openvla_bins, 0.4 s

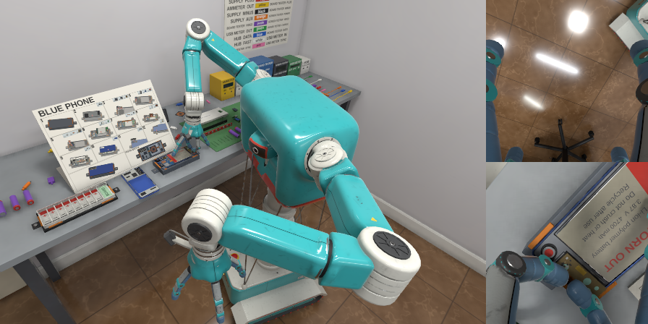R -214 -52 1181, -14 83 54, -67 -48 57, 4, tips 0 -8 111, 84 0 117, 0 9 111, -84 0 118. L -69 257 598, -6 79 62, -36 -59 72, 126, tips 0 73 123, 73 0 123, 0 -73 123, -73 0 123. Base. Camera 729, 6 -79 -62

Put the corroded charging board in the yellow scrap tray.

128 123 124 128 128 128 0 128 129 126 127 128 129 128 126 126 131 128 130 128 128 128 128 128 128 255 128 128 128 128 128 128 128 128 128 128 128 128 128 128 128
